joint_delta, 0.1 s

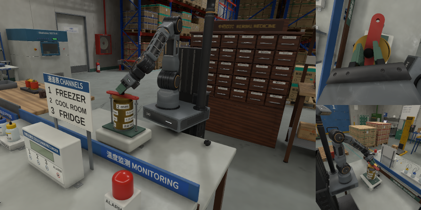R joints -17 -8 139 -59 52 -68, 389 -33 303, 38 -59 -72, -83 -55 1, 25. Torso joints 513. Base. Camera 956 799 546, -68 -67 -31, -71 70 3

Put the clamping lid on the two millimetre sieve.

R502491509499499499475 B500500500
